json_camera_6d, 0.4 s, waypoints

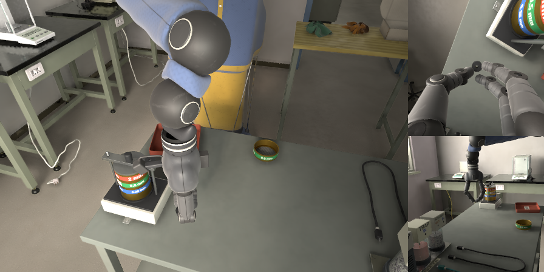R -38 152 591, 2 77 64, -13 -63 76, 8, tips 0 -16 176, 15 21 178, -15 9 175. Base. Camera 580, -1 -77 -63
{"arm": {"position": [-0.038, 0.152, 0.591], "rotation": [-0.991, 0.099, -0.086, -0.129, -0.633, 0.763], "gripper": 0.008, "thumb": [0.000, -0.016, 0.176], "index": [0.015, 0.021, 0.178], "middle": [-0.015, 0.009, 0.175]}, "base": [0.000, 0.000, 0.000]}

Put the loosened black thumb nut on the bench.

{"arm": {"position": [-0.035, 0.196, 0.625], "rotation": [-0.992, -0.064, 0.109, 0.125, -0.628, 0.768], "gripper": 0.000, "thumb": [0.000, -0.008, 0.174], "index": [0.015, 0.008, 0.174], "middle": [-0.015, 0.009, 0.175]}, "base": [0.000, 0.000, 0.000]}
